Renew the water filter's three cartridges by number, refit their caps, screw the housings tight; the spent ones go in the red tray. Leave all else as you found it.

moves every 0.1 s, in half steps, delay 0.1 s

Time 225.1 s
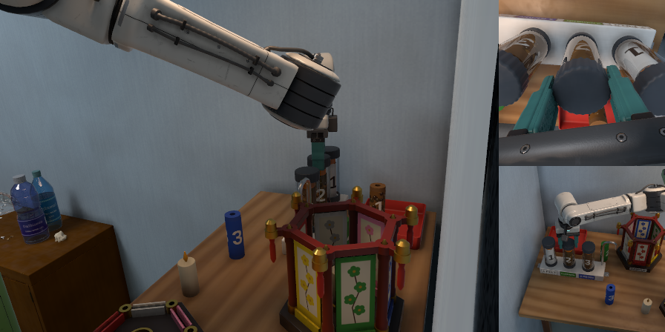C519 R537581474500600500522500598055e517521390

R497498499500486500490
R500498500500464500500
R498498501500436500500e512478498
R498498501500412500500
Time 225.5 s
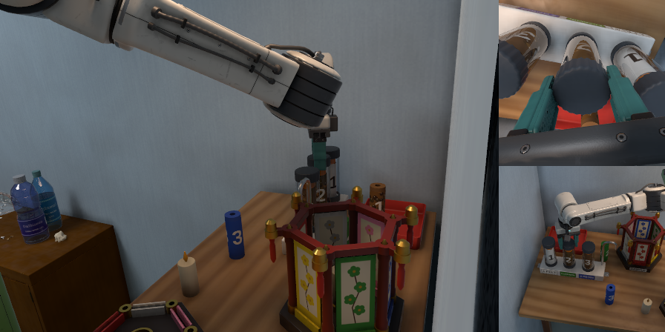C519 R537581474500600500496500600055e518519390

R497498499500398500500
R499498498500392500500e517470501
R499498498500392500500
R497498499500392500500e515468501
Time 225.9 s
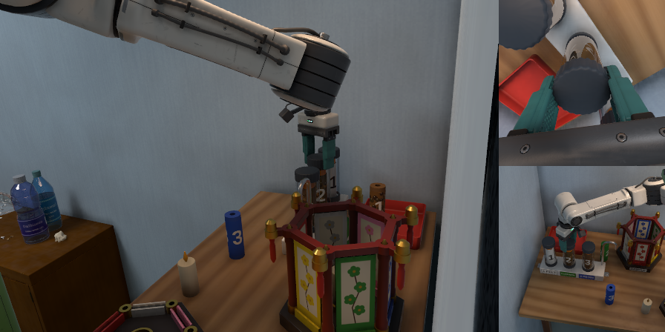C519 R537581474500600500428500569055e521513389

R497498499500392500500
R497498499500394500500
R499498498498394501500e510472505
R499498498498392501500
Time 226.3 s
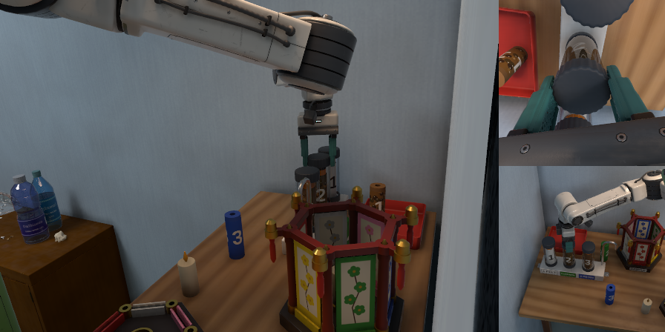C519 R537581474500600501400500498055e523508389

R499498498500392500500
R499498498500392500500e508474504
R499498498499392498500
R499498498499394498500
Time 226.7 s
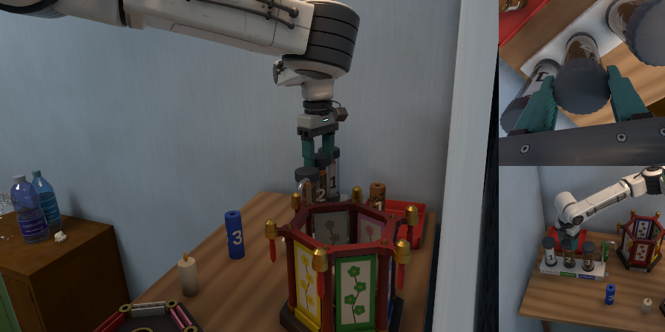C519 R537580474500600500432500427055e525503390

R500498500499394498500e506478504
R500498500500392500500
R500498500500392500500
R500498500500392500500e504480505
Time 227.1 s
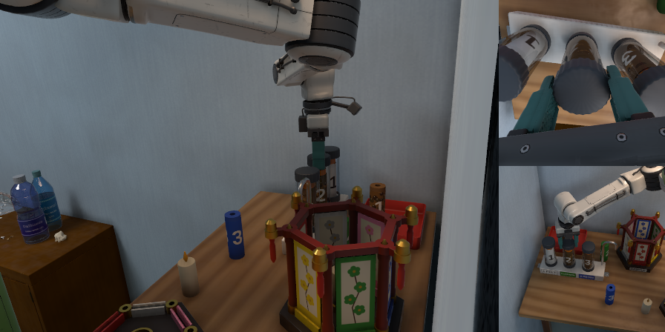C519 R537580474500600500503500400055e526499391

R500498500500392500500
R500498500500392500500e503480503
R500498500500404500500
R500498500500426500500
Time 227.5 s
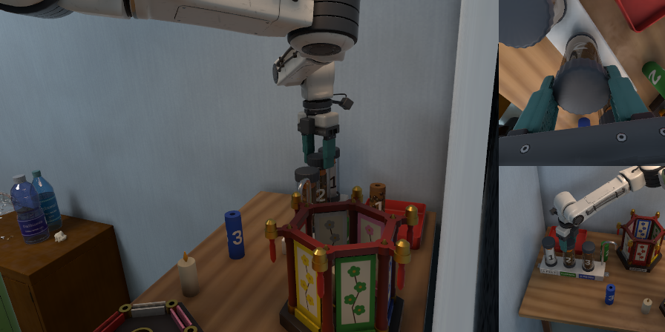C519 R537580473500600500572500430055e526495392

R500496500500454500500
R500490500502480499500
R500490500
R500494500500500500500
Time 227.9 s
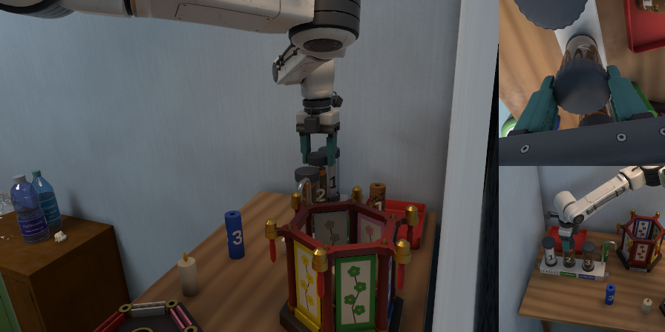C519 R537579473500600500585500447055e527494392

hold
hold
R500484500e503482497
R500466500
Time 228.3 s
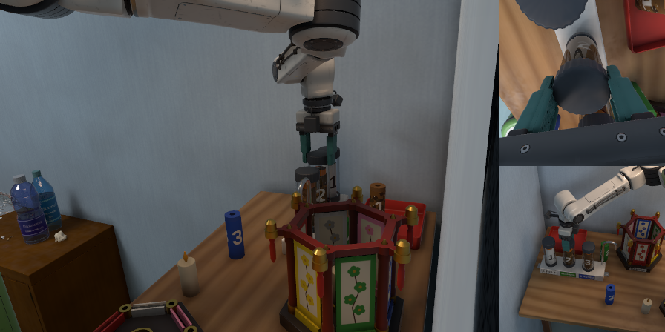C519 R537578474500600500585500447055e527493392

R500438500
R497418499
R500404500
R500402500e507440489
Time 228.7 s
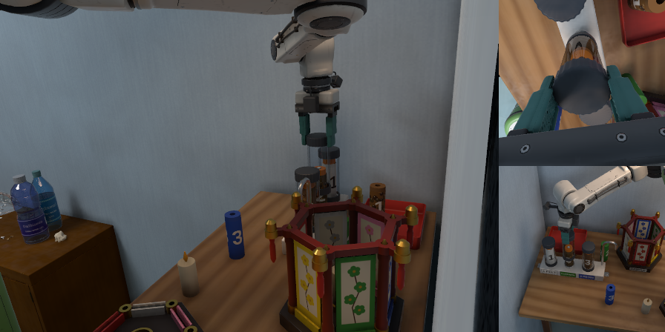C519 R537562473500600500584500446055e529484390

R500402500
R498406501
R489430506
R477458512e497474511
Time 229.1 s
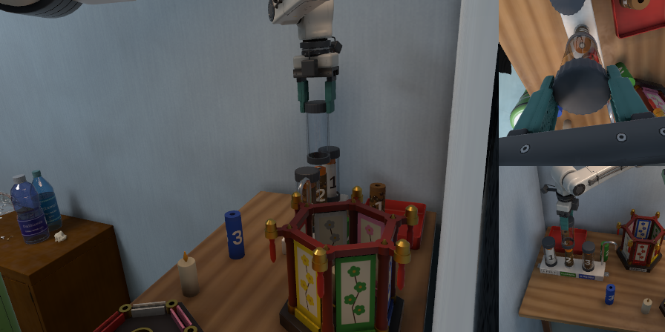C519 R536543474500600500584500446055e529474389

R456494525e494488525
R438524535
R429550540
R431566540
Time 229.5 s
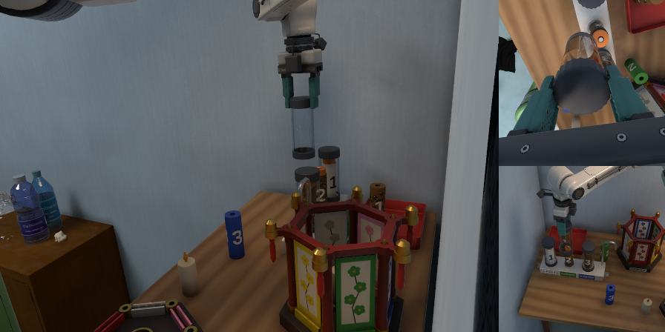C519 R525547481500600500584500447055e528475396

R439580533e485546543
R454590526e484548535
R470598516e484554528
R482604510
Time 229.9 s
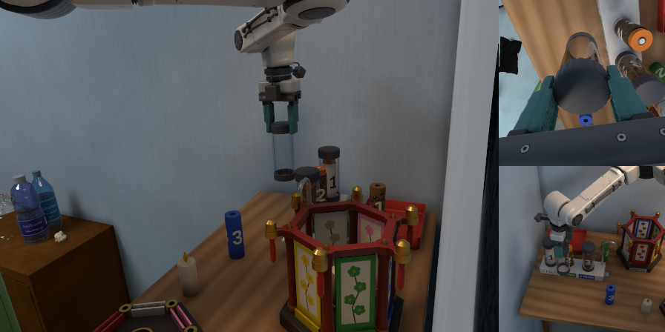C519 R514566486500600499584500446055e524486404

R493604504
R498598501
R499578498e486542509
R499554498
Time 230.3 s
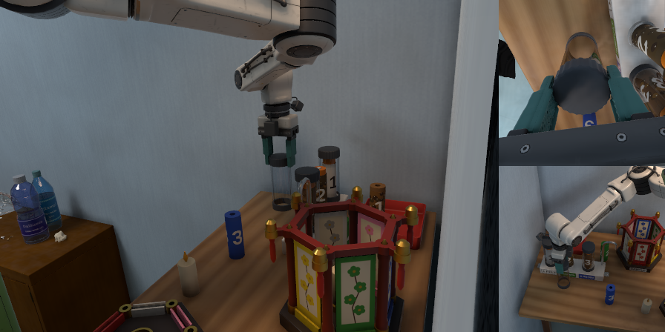C519 R513587487500600500584500446055e521499406

R502534499
R500524500
R500510500
hold
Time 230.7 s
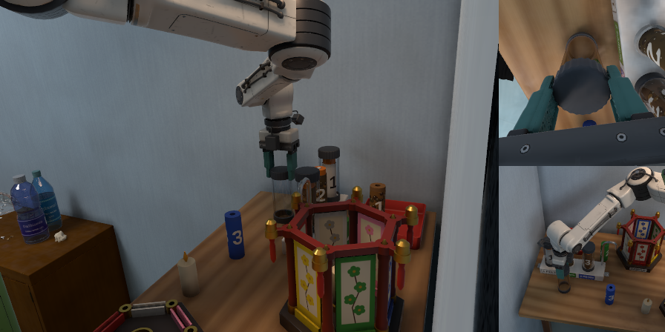C519 R513592487500600500584500446055e519502407

hold
R500500500
R500500500500500500514
hold
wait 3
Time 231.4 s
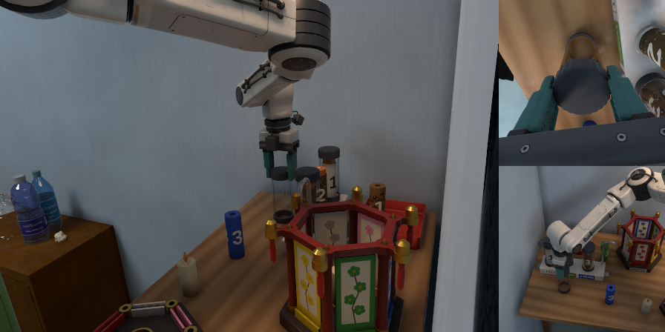C519 R513592487500600500584500446060e519502407

hold
R498498501
R498486501
R500468500
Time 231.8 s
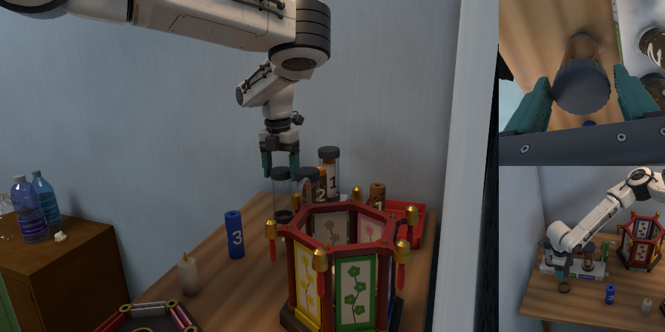C519 R513592487500600500584500447069e519501407

R503444497
R507426496500500500478e518452490
R525432486
R544448475
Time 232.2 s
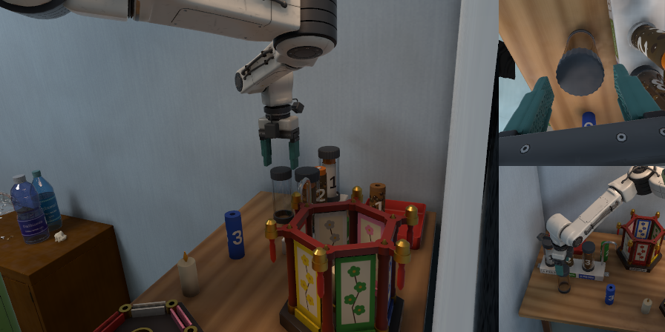C519 R515580486500600500585500447069e523493404

R567468461
R580480455
R578494455e515490461
R563510462
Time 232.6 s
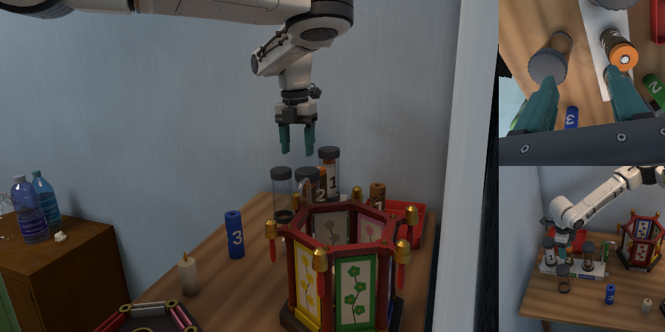C519 R529573478500600500584500447048e527490394

R541534476
R522554489
R508552498
R499538498
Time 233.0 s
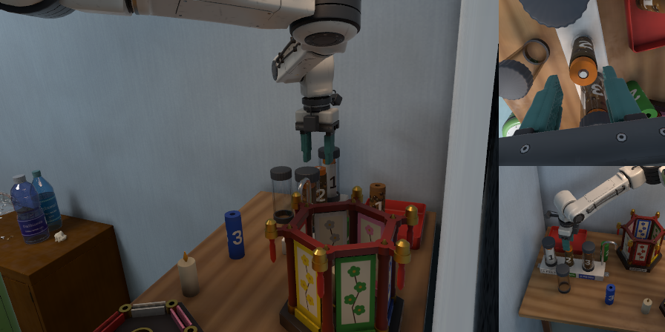C519 R537582474500600500585500447047e526495393

R500518500
hold
hold
hold
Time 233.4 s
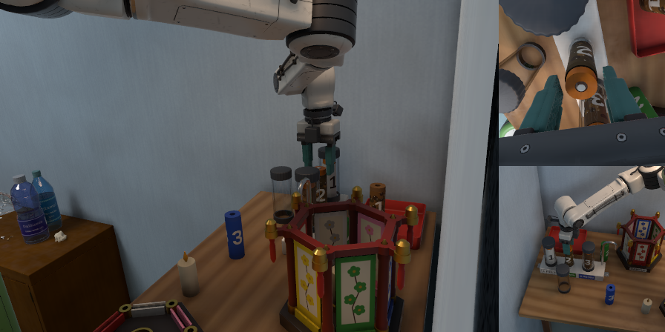C519 R537585474500600500585500447047e526497393

R497498499500500500460
R497500499500500500460
R500500500500500500460
hold
R500498500500500500460
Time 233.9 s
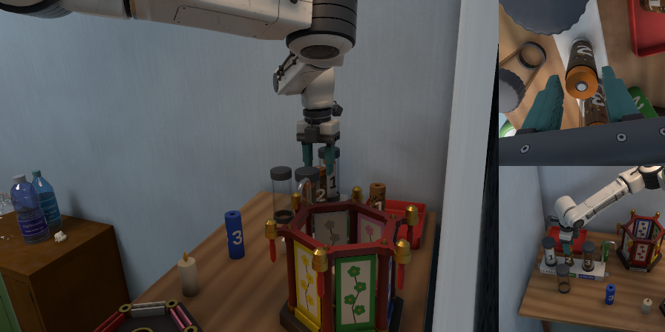C519 R537585473500600500585500447036e526497393

R500498500500500500464
hold
hold
R500490500
R500476500e506480498
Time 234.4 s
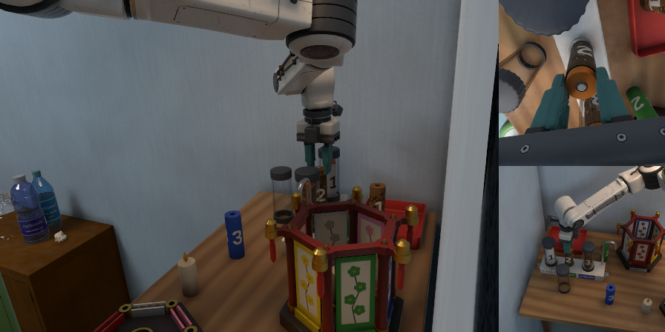C519 R537585473500600500585500447033e526497393

R498454501e509468495
R496436501e510460492
R482436510
R460458519
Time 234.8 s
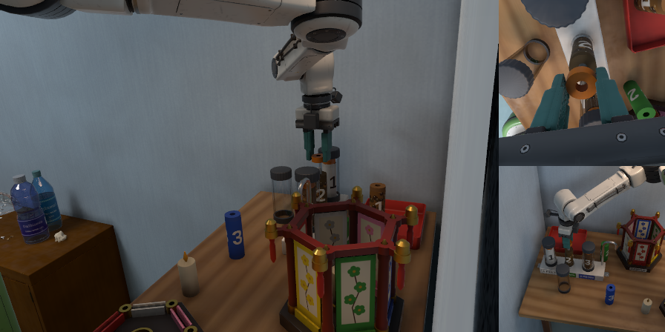C519 R535574474500600500585500447033e527490392

R438482535
R420500545e486502547
R416518546e481514551
R427532541e478524549
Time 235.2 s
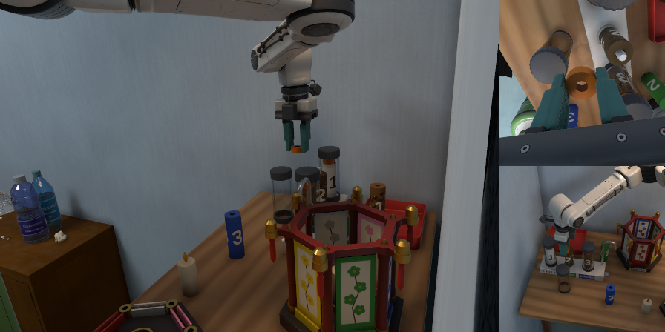C519 R520573483500600500585500447033e525490401

R448544528e480528536
R475548514
R491544503
R498534501
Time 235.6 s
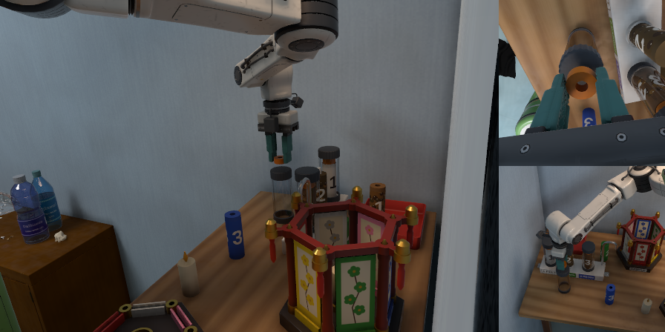C519 R513583487500600500584500446033e521496406

R500520500
R502508499
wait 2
R500500500500500500519
hold
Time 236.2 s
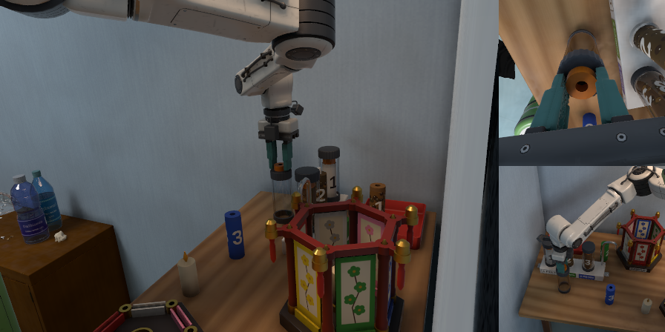C519 R513585487500600500585500447033e521498406

hold
hold
hold
hold
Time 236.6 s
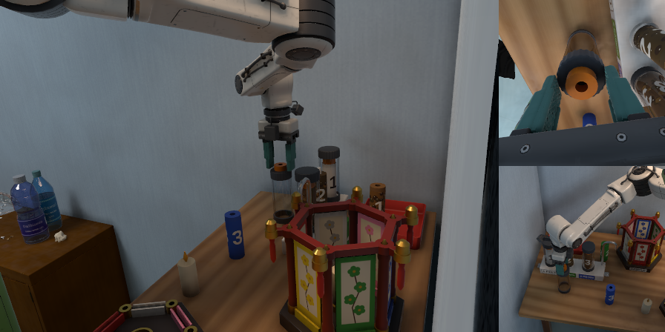C519 R513585487500600500585500447052e521498406

R500492500
R500478500
R503458497
R512440492
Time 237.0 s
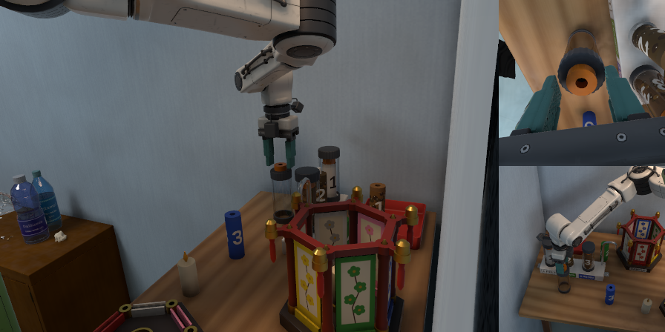C519 R514581487500600500585500447052e522496405

R534444481e519460475
R560464465e521466462
R578484455
R585496451
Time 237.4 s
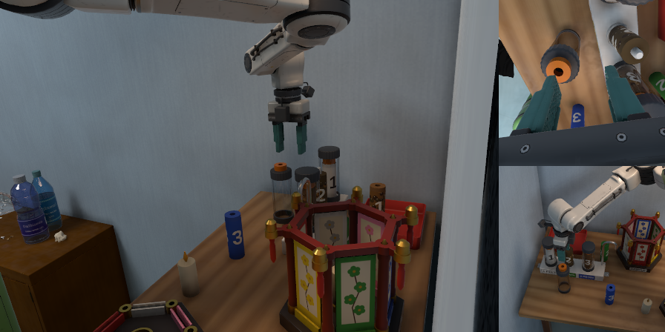C519 R525573480500600500585500447052e526489398

R573516459
R549540471
R526560483e495530497
R511568494e490534509
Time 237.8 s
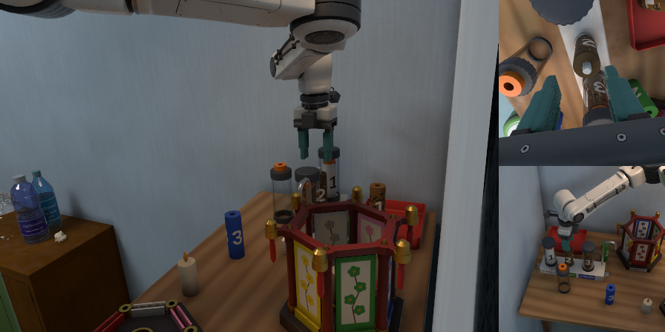C519 R536580474499600500585501447052e527493393

R502564499e489534512
R500550500
R500530500
R498512501
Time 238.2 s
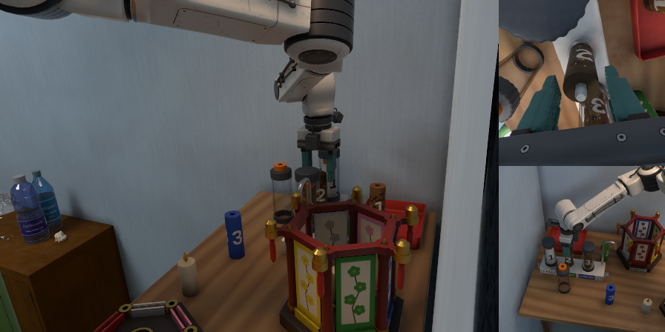C519 R537591473500600500585500447052e525500395

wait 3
R500500500500500500460
R500500500500500500460
R500498500500500500460
R500498500
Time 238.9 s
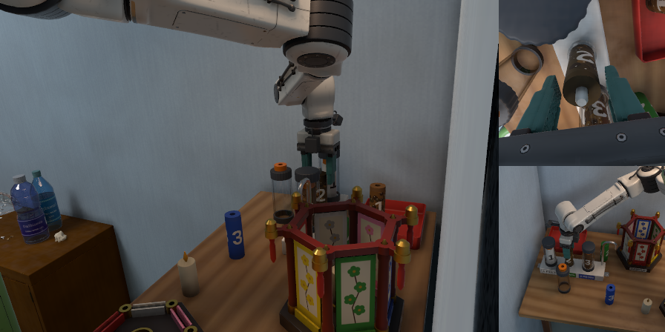C519 R537591473500600500585500447049e525500395

R500498500500500500460
R500500500500500500460
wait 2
R500494500
R500482500
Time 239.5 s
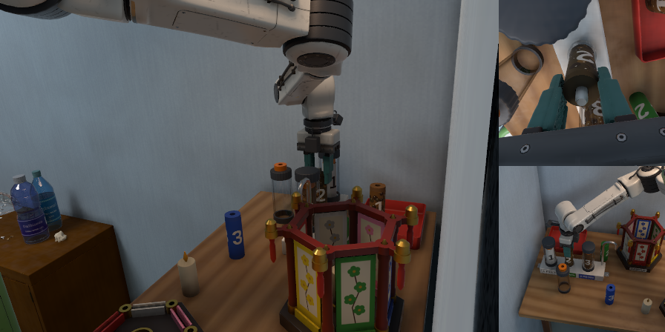C519 R537591473500600500585500447037e525500395

R500460500
R500434500
R501412502e515446487
R500384500e517436488
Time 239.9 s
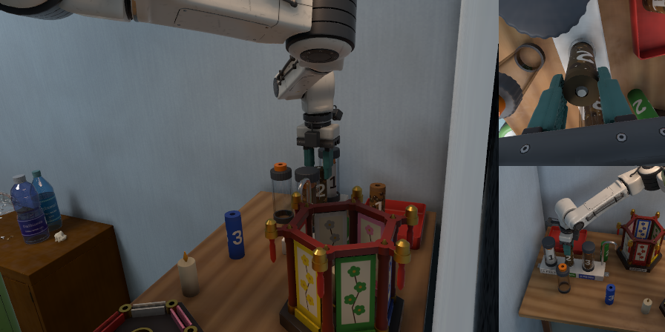C519 R537584473500600500585500447037e526495393

R500374500e516432484
R500380500e513426487
R502390499500502500500
R504394499499504498500
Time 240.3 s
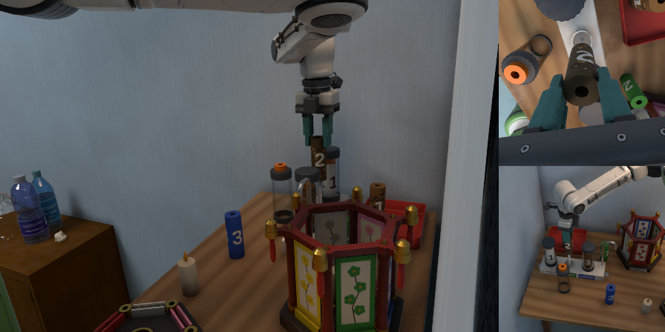C519 R537562473500600500585500447037e529481389

R515414493499508498500
R528472482498512501500e503480491
R550510473499514503500e503500484
R566530464501514502500
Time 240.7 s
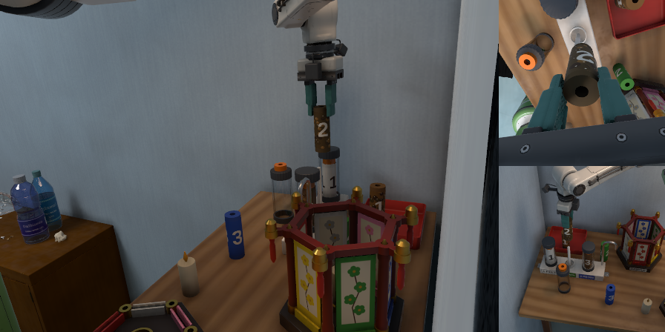C519 R542549471500600500581500441037e530475387

R577540458500516500500
R584546455499516498500
R584548455500514500500e501528489
R582550456500514500500e499526496
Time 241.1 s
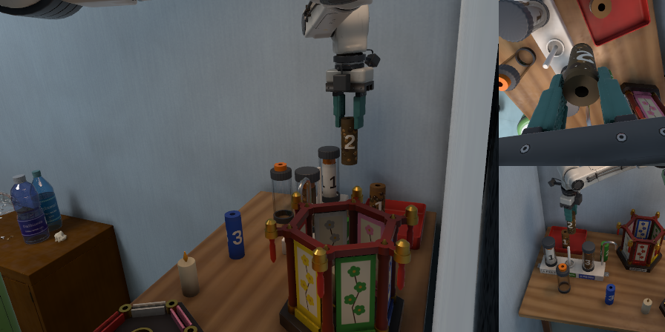C519 R558558462500600500574500432037e530482383

R577556460499516498500e496532501
R570566462499516498500e492544509
R560578470501516497500e492550520
R545588477500518500500e482554527
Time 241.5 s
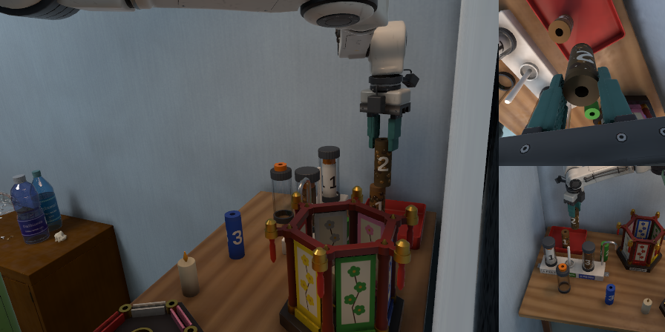C519 R574571454500600500565500424037e529490385

R529596486500516500500e479562538
R516596492499514498500e476560542
R505586496499510498500e475552540
R500564500
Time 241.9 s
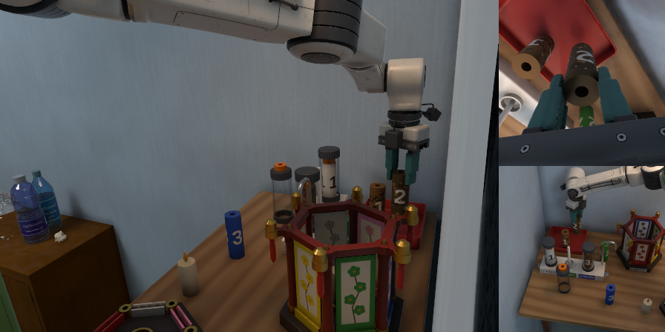C519 R580591450500600500556500417037e524503394

R499542503
R499530503
R498516501
R498506501
